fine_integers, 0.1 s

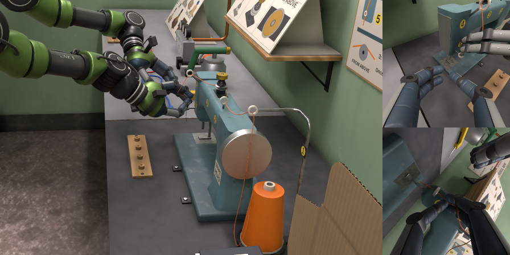R 623 125 141, 85 49 -21, -19 65 73, 0, tips 0 -5 145, 12 6 147, -12 6 146. L 589 222 138, 65 -54 -54, -67 -74 -7, 10, tips 0 14 146, 12 -13 146, -12 -13 147. Base. Camera 413 -1010 618, 18 88 -44, 98 -17 5
62288,12514,14139,3086,18719,9676,0,0,-482,14539,1151,591,14657,-1151,584,14610,58864,22192,13787,23434,-9475,13192,978,0,1384,14563,1151,-1335,14636,-1151,-1272,14673,0,0,0

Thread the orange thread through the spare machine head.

62301,12647,14236,3086,18724,9676,0,0,-632,14489,1152,691,14607,-1151,684,14610,58874,22189,13789,23436,-9476,13190,975,0,1393,14560,1151,-1348,14632,-1152,-1251,14677,-13,-5,-1
